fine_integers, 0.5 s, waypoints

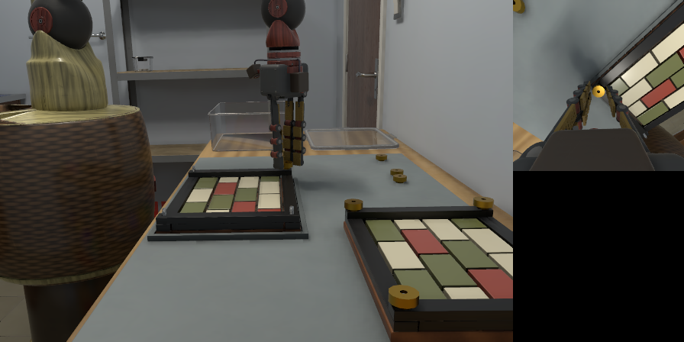R 445 -272 70, 0 -1 -100, -85 -52 0, 33. Camera 140 -1132 268, 26 93 -24, 96 -28 -3
44479,-27176,7016,27359,-15392,95,3293

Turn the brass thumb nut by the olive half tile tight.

44509,-27236,7013,31357,1816,119,3296
